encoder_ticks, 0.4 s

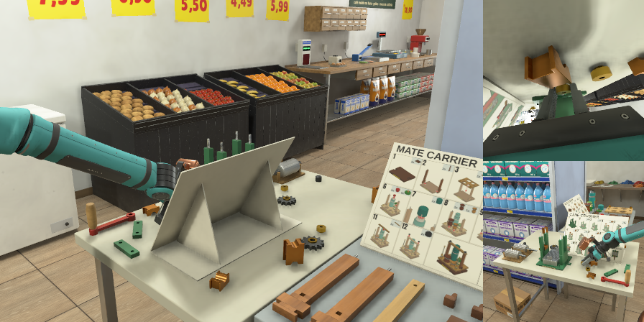R joints 35 -7 128 54 26 -71, 608 -287 842, 73 -8 -68, 11 99 0, 27. Base. Camera -518 -752 1401, 92 25 -31, 26 -97 0
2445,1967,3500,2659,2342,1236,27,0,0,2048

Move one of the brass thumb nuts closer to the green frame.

2445,1971,3503,2667,2338,1227,0,0,0,2048
